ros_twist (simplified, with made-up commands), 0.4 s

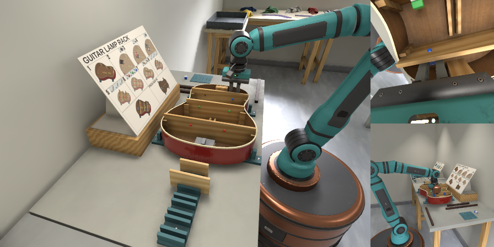R 422 -51 73, 0 -1 -100, 95 -31 0, 15. Camera 636 788 549, 0 -80 -60, -100 1 -2

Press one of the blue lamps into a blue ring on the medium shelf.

twist: {linear: {x: 0.000, y: -0.002, z: 0.000}, angular: {x: -0.01, y: 0.00, z: 0.00}}
gripper: {position: 0.025}
